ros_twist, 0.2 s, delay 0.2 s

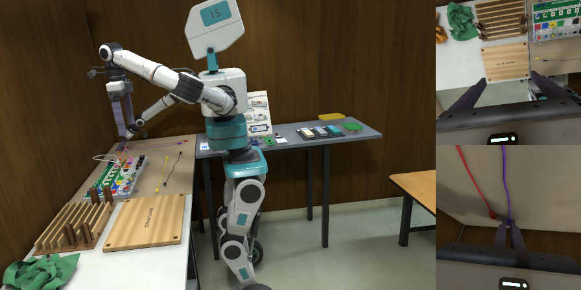R 734 -493 817, 69 -15 -70, 20 98 0, 11. L 409 379 1189, 0 0 -100, 0 -100 0, 128. Base. Camera 100 1493 1481, -1 -94 -34, -99 5 -10

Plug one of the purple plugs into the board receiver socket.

right_twist: {linear: {x: -0.028, y: 0.108, z: 0.166}, angular: {x: 0.68, y: 0.01, z: -0.56}}
right_gripper: {position: 0.007}
left_twist: {linear: {x: 0.000, y: 0.000, z: 0.000}, angular: {x: 0.00, y: 0.00, z: 0.00}}
left_gripper: {position: 0.128}
cmd_vel: {linear: {x: 0.000, y: 0.000}, angular: {z: 0.00}}
